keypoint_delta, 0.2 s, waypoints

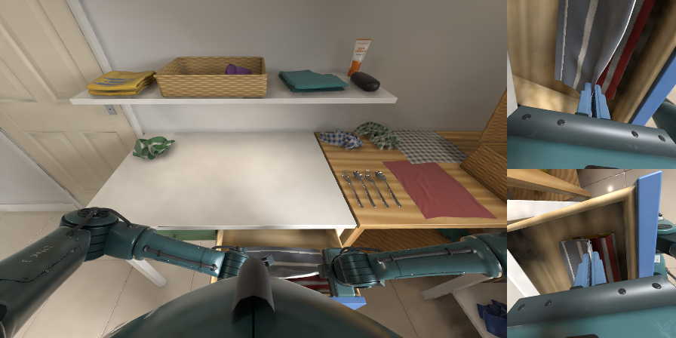R 225 624 191, 0 97 26, 0 26 -97, 4. L -44 625 194, -1 96 26, 2 26 -96, 4. Base. Head 0 43. Camera 1403, 0 68 73, 100 0 0

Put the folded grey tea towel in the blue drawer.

R500507490500501496500499504 L500507490500499504500501496 B500500500 E501499
